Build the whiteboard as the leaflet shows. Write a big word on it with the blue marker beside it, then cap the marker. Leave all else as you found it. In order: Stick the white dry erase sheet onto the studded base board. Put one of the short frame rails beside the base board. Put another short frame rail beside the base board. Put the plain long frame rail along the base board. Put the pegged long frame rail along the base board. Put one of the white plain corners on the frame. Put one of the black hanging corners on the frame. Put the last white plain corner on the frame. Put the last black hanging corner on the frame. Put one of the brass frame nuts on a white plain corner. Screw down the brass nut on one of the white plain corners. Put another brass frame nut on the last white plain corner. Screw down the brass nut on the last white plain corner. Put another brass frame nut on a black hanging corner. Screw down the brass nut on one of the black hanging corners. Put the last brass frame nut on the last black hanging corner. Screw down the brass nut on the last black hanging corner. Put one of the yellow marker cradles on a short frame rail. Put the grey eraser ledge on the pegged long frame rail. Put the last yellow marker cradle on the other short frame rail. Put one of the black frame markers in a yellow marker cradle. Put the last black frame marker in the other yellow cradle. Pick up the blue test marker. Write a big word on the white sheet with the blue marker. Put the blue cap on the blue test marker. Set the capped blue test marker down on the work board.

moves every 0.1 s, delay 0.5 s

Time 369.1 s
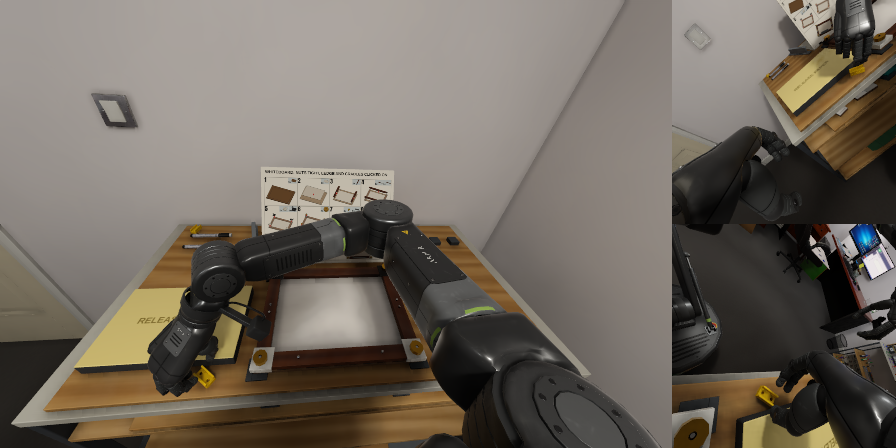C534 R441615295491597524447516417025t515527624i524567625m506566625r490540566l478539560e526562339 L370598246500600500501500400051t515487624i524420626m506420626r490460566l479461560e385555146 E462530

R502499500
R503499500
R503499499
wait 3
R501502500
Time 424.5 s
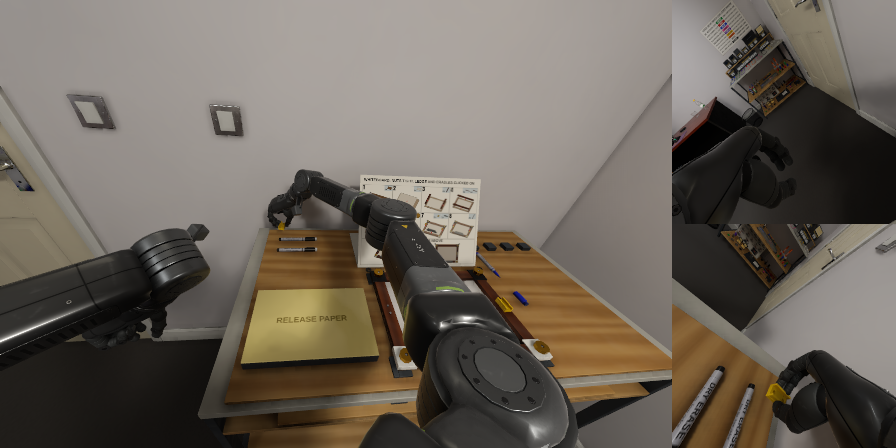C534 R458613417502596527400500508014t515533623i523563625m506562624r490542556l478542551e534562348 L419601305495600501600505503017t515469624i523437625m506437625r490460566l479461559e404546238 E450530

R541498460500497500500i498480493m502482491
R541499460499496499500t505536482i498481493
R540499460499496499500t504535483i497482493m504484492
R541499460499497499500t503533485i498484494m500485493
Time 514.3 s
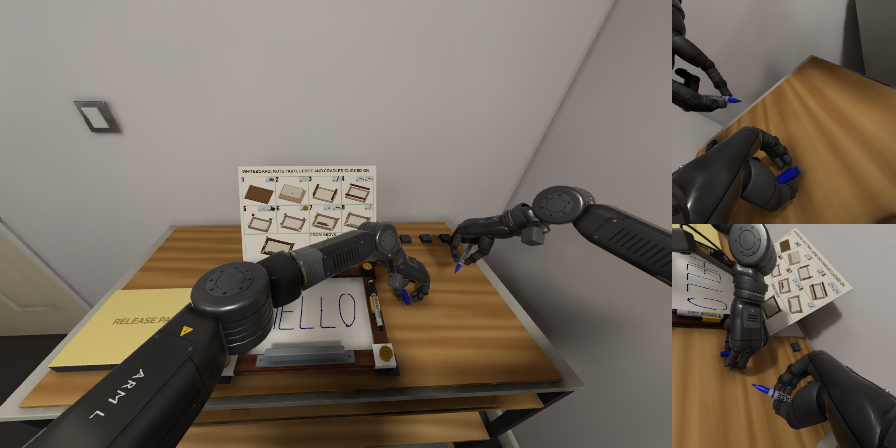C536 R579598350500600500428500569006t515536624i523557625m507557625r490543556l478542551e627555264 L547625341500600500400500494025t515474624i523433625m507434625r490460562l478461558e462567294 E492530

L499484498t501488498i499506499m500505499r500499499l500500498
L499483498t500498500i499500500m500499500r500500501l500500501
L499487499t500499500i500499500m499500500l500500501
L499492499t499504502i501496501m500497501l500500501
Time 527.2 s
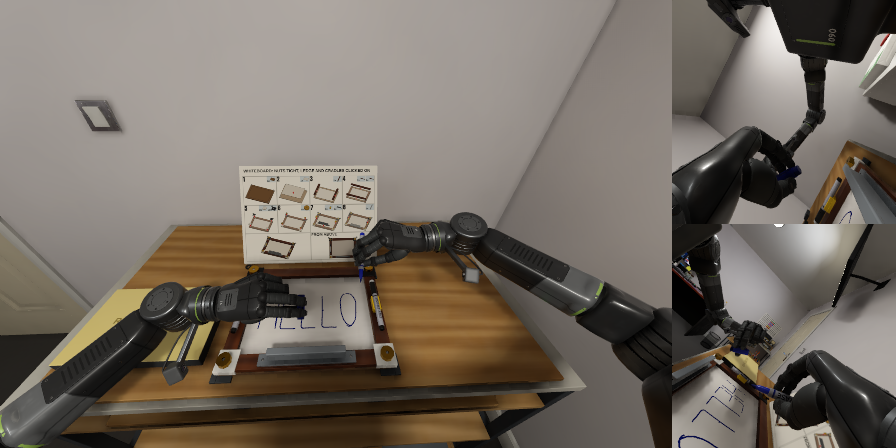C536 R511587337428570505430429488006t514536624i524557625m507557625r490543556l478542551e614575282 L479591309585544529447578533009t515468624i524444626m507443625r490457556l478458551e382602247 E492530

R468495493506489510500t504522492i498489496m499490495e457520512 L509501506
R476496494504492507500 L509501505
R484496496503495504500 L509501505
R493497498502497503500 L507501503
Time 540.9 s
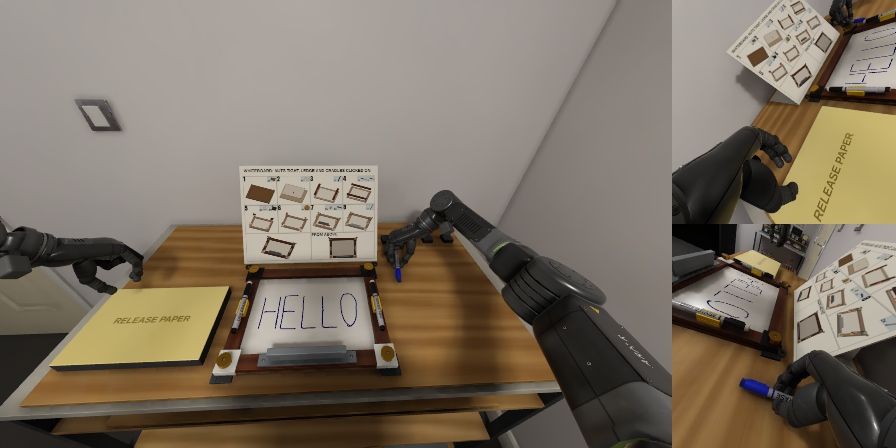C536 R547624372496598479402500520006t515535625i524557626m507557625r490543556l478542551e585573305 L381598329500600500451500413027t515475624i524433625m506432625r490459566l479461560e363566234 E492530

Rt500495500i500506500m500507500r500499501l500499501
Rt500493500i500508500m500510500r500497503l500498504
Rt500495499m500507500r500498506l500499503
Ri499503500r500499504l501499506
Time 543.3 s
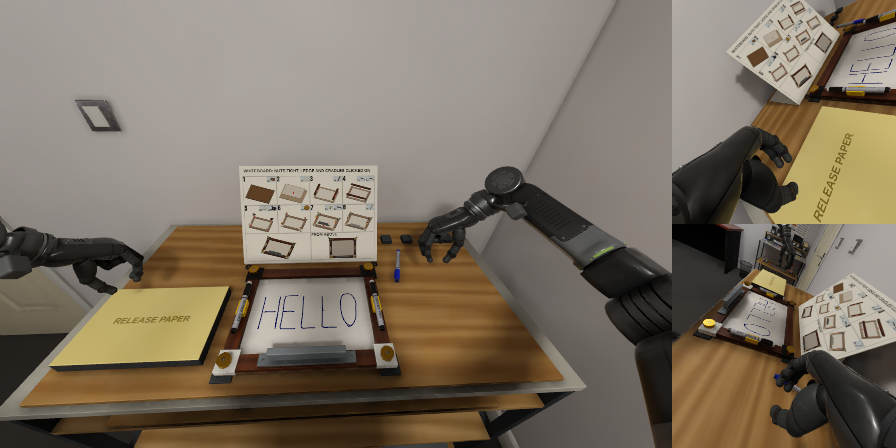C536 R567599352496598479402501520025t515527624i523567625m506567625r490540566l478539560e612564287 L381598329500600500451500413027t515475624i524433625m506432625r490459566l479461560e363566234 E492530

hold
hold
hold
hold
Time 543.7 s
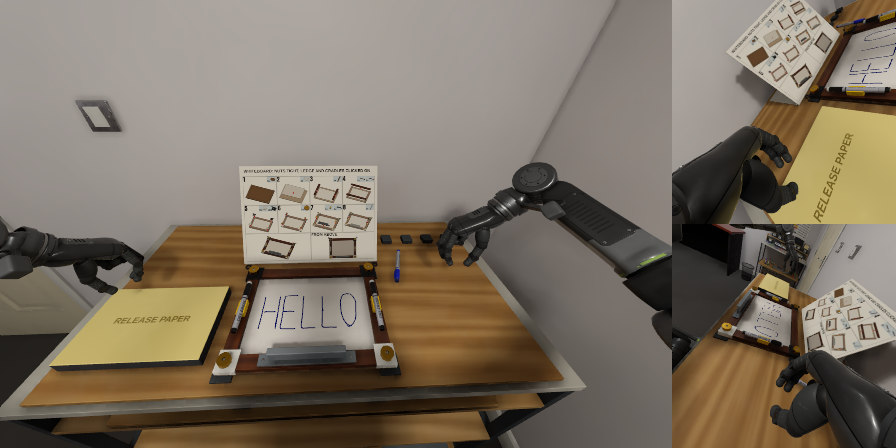C536 R573594345496598479402500520025t515527624i523567625m506567625r490540566l478539560e618562281 L381598329500600500451500413027t515475624i524433625m506432625r490459566l479461560e363567235 E492530

hold
hold
hold
hold
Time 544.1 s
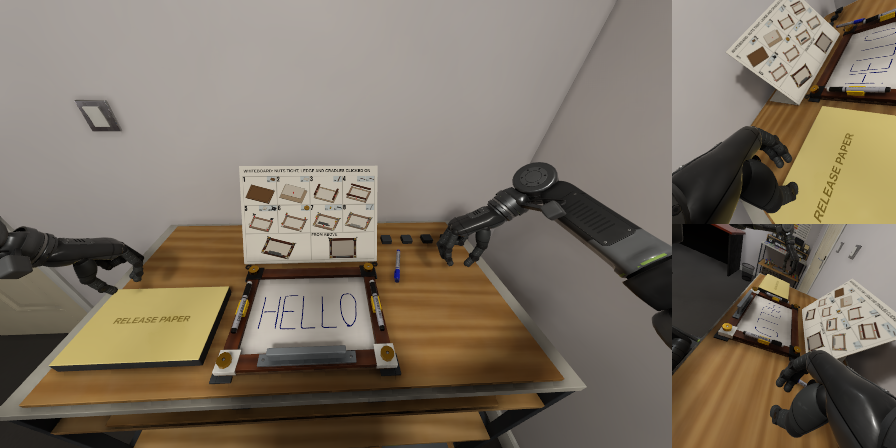C536 R573594345496598479402500520025t515527624i523567625m506567625r490540566l478539560e618562281 L381598329500600500451500413027t515475624i524433625m506432625r490459566l479461560e363566235 E492530

hold
hold
hold
hold
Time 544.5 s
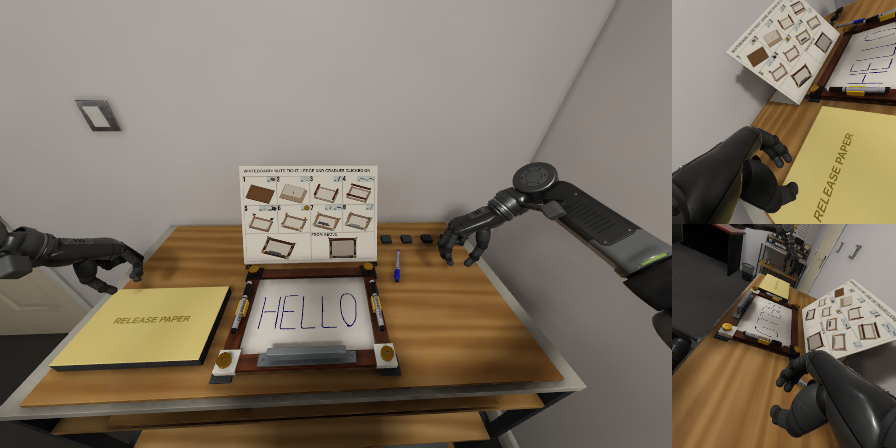C536 R573594345496598479402500520025t515527624i523567625m506567625r490540566l478539560e618562281 L381598329500600500451500413027t515475624i524433625m506432625r490459566l479461560e363566235 E492530

done
